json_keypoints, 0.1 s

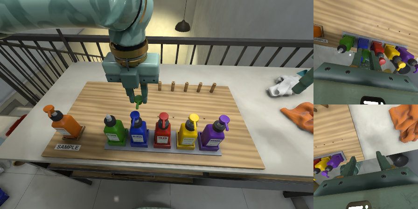R 445 -396 237, 0 0 -100, -4 -100 0, 60. L 422 61 210, 1 -1 -100, -3 -100 1, 23. Base. Head 2 50. Camera 189 2 464, 64 2 -77, 4 -100 0
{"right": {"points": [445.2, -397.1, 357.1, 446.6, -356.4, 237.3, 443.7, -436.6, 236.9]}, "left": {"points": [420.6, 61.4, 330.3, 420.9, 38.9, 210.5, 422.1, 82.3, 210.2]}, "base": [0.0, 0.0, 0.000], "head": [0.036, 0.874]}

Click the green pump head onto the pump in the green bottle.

{"right": {"points": [445.1, -396.8, 357.3, 446.5, -356.3, 237.4, 443.6, -436.5, 237.1]}, "left": {"points": [401.5, 114.2, 346.4, 401.0, 98.1, 226.4, 401.8, 130.5, 226.4]}, "base": [0.1, -0.2, 0.000]}
